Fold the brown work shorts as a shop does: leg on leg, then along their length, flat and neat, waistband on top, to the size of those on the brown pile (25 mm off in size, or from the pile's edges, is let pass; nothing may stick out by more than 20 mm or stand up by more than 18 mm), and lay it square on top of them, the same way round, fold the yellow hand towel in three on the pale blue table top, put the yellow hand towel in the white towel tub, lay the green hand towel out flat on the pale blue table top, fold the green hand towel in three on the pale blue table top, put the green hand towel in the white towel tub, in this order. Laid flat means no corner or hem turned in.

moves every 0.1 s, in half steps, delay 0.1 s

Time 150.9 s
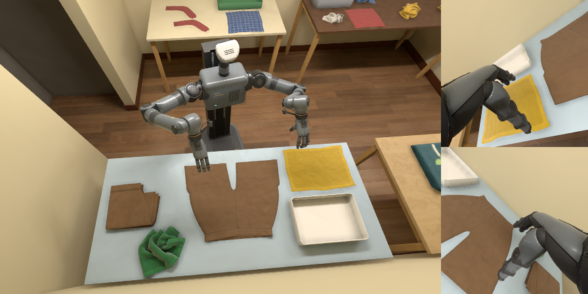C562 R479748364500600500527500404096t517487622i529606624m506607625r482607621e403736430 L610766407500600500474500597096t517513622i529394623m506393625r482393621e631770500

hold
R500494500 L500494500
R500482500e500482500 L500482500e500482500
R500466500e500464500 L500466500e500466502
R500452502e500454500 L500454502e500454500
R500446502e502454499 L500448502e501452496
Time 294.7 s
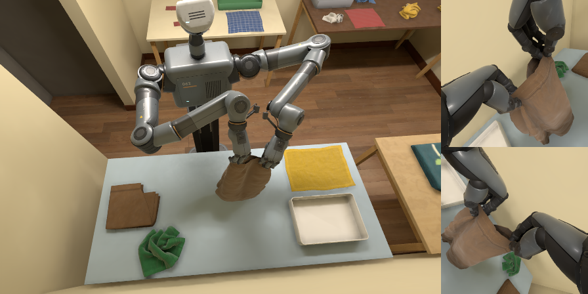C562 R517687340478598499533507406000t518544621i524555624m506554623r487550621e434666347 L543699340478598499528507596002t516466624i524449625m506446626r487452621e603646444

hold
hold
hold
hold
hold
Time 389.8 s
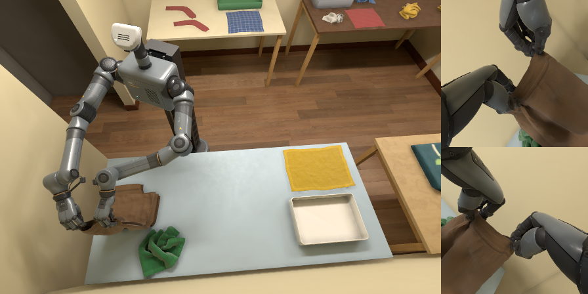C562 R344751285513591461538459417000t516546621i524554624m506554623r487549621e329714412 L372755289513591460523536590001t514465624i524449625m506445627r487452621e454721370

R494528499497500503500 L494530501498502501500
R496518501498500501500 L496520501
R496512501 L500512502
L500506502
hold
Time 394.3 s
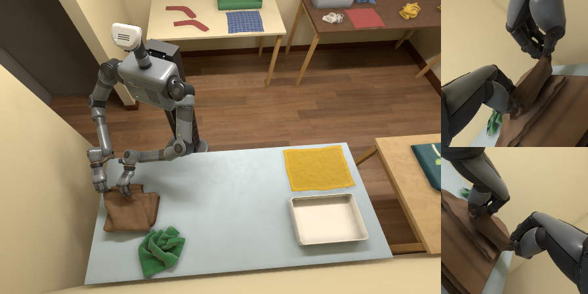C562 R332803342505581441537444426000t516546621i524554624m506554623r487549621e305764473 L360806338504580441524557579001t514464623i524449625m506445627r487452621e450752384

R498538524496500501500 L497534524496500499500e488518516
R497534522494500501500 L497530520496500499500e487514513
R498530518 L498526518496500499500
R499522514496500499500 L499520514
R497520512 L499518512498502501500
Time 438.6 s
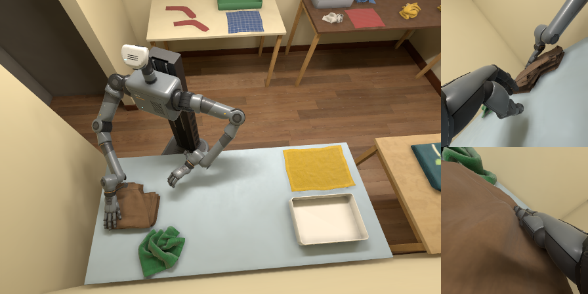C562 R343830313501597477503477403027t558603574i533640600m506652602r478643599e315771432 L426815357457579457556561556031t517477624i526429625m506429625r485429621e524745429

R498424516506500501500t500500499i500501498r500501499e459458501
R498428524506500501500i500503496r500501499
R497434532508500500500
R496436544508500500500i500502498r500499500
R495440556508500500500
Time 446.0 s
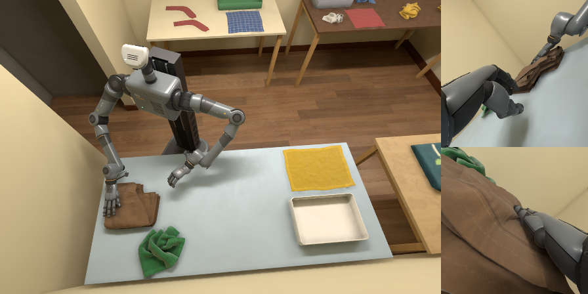C562 R339834328501593463504463407028t559603573i533643596m506653601r478646595e305778449 L426814357457579457556561556031t517477624i526429625m506429625r485429621e524745429

R500516500502500499500t497501501
R500518502t499500501
R500516502502500500500
R498516501
R498514500
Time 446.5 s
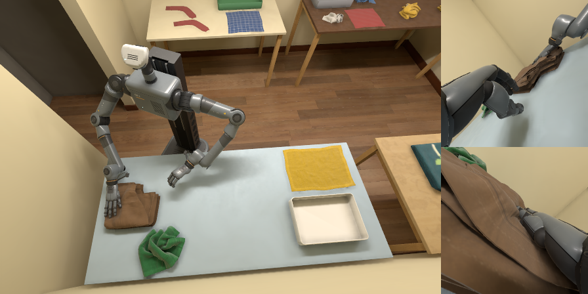C562 R339837328502593463504463407029t557604574i533644595m506653601r478646595e306779449 L426814358457579457556561556031t517477624i526429625m506429625r485429621e524745429

hold
Ri500498502
Rt500499500i500498503
Rt501499500
Rt501499500
Rm500499502
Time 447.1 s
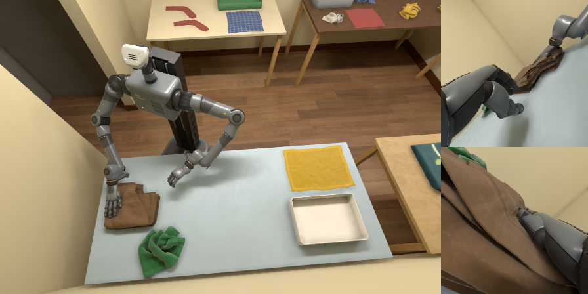C562 R339837328502593463504463407029t557603574i533644596m506653601r478646595e307780449 L426814358457579457556561556031t517477624i526429625m506429625r485429621e524745429

hold
Rt501500500i500498501m500498502
R500502502504500501500
R500494502506500501500i500497502
R498480501508500502500e476466486
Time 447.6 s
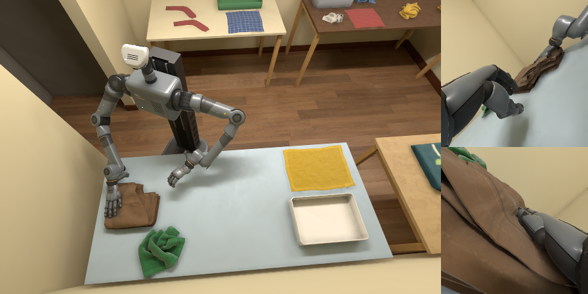C562 R339837328502593464504464407028t558603574i533643596m506653602r478646595e306778449 L426814358457579457556561556031t517477624i526429625m506429625r485429621e524745429

R498460501510500502500e467450482
R499440504510500500500i500498502e461438481
R501426506512500501500i500500501m500501499
R500420510516500502500i500501500
R501420513518500500500i500502499
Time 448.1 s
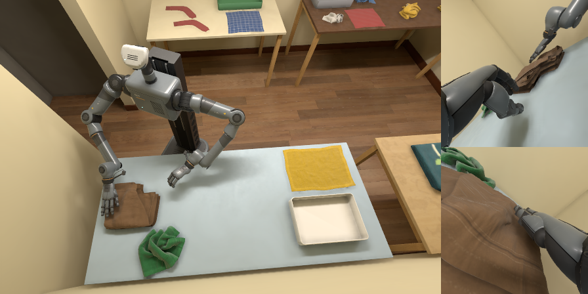C562 R339823329501596472504472404027t558603574i533641598m506653602r478646595e296762444 L426814357457579457556561556031t517477624i526429625m506429625r485429621e524745429

R503422515518502500500i500502498
R504424517520502501500
R504422519520500501500
R505424522518500500500e488432491
R507430524518502502500
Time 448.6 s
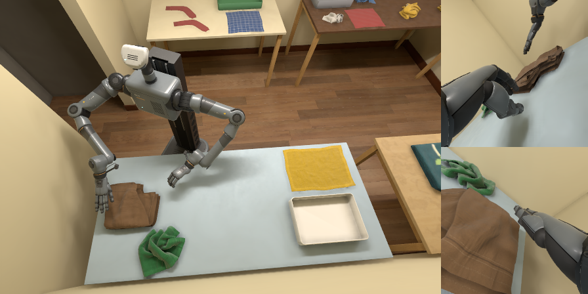C562 R339802335501599489504489401029t558603574i533643596m506653601r478646595e291744441 L426814357457579457556561556031t517477624i526429625m506429625r485429621e524745429

R505436522516502502500
R504450517512500501500
R503468513508500500500
R503482507506500499500
hold
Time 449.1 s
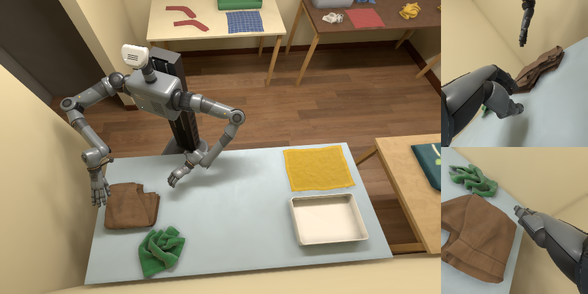C562 R340788340500600501503501400029t558603574i533643596m506653601r478646595e290735441 L426814357457579457556561556031t517477624i526429625m506429625r485429621e524745429

hold
hold
hold
R500500500500502500500
R500502498498504500500
R503506497498510501500
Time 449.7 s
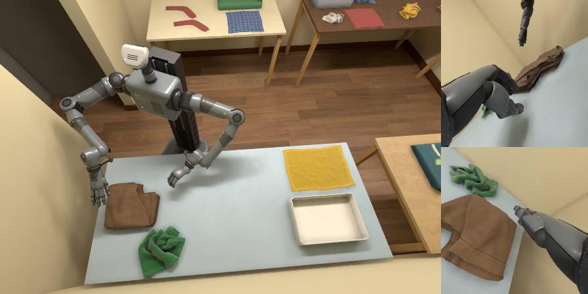C562 R341788340500600501501501400029t558603574i533643596m506653601r478646595e290736440 L426814357457579457556561556031t517477624i526429625m506429625r485429621e524745429

R507508497498514501500
R507510496498518501500
R510514494498522501500
R510516492496526501500
R512516491495528503500
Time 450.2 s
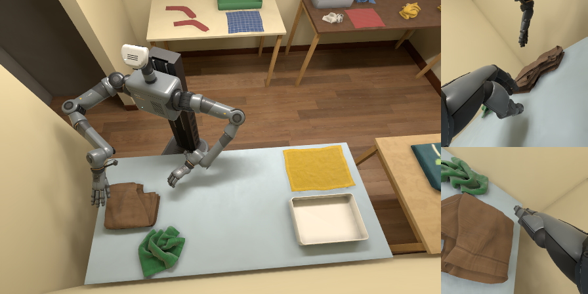C562 R343791338499600499482499402029t558603574i533643596m506653601r478646595e293739437 L426814357457579457556561556031t517477624i526429625m506429625r485429621e524745429

R512516491495528503500
R512516491495528503500
R511516490495528503500e524510477
R512516491495528503500e526508475
R512516493495528503500
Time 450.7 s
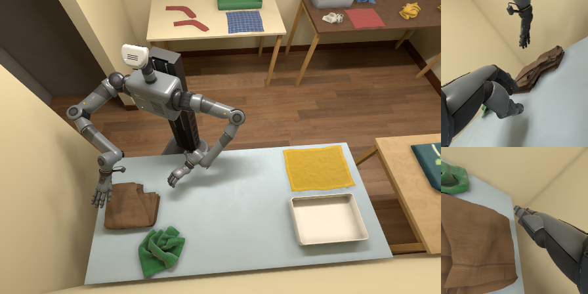C562 R346796335495600495457494410029t558603574i533643596m506653601r478646595e300743430 L426814357457579457556561556031t517477624i526429625m506429625r485429621e524745429

R512518493496528501500
R512516491496528501500
R512516491495528503500
R512516491495530503500
R512516493495528503500
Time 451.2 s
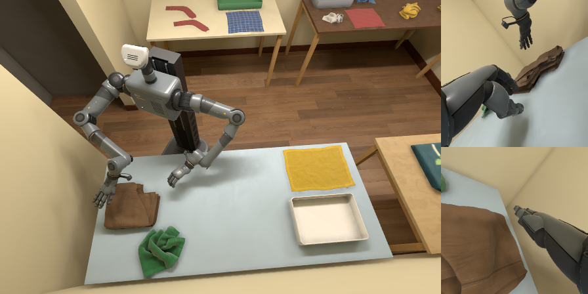C562 R349800333492599493434489426029t558603574i533643596m506653601r478646595e309748424 L426814357457579457556561556031t517477624i526429625m506429625r485429621e524745429

R510516492495526503500
R508514492498524501500
R508512494498520501500
R507508496498516501500e526500485
R505506497498510501500
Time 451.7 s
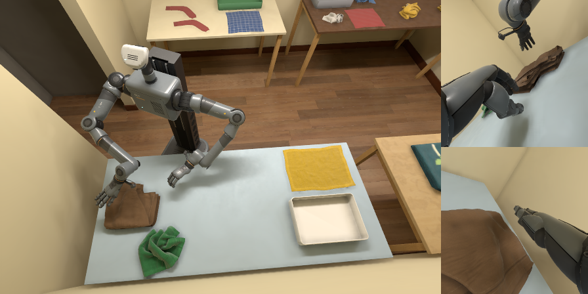C562 R351804331489599492420486442029t558603574i533643596m506653601r478646595e318750419 L426814357457579457556561556031t517477624i526429625m506429625r485429621e524745429

hold
R500502500500502500500
hold
hold
hold
R500502508
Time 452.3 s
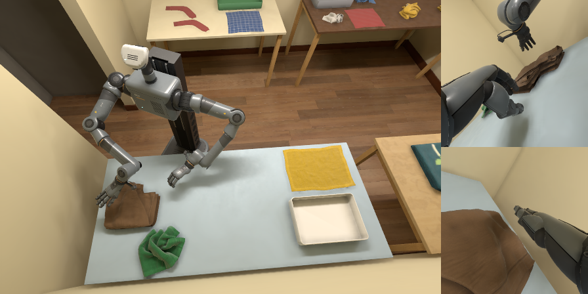C562 R352805331488599492419486444029t558603574i533643596m506653601r478646595e320750419 L426814357457579457556561556031t517477624i526429625m506429625r485429621e524745429

R497504520500500502500
R494512536497500503500
R493518548497500503500
R496526554497500505500
R496532554497500505500
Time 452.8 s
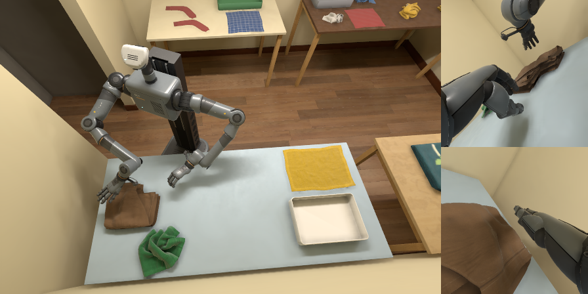C562 R351807339486598490419483444029t558603574i533643596m506653601r478646595e313754423 L426814357457579457556561556031t517477624i526429625m506429625r485429621e524745429

R495538550497500505500e479516520
R494540546499500506500
R494546542499500506500
R495550538497500505500
R496552526
